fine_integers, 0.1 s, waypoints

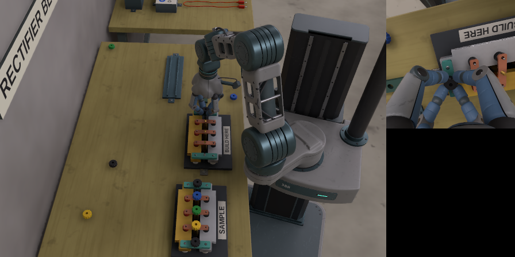R -52 -336 64, 0 -1 -100, 75 -66 1, 19, tips 0 -18 156, 19 0 157, 0 20 157, -19 0 157. Base. Camera 960 -83 1122, -64 -19 -75, -30 96 1
-5155,-33556,6424,28586,12851,-8,1872,0,-1821,15631,1889,0,15683,0,1951,15718,-1890,0,15667,0,0,0

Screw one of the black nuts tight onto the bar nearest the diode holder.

-5164,-33625,6504,30850,5555,-35,432,0,1064,13760,-2282,0,12305,0,-2422,12228,2294,0,12374,-4,-1,6
